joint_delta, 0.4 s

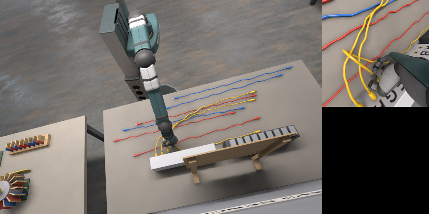R joints 78 77 64 22 -101, 164 -643 861, -51 -46 -73, 77 13 -62, 0, tips 18 35 107, 22 51 108, 7 45 63. Torso joints 817. Base. Camera 342 -909 2004, -17 43 -89, 98 1 -18

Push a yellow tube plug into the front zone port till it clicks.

R498489540416522500t499509496i498493495m500500501 B500500500
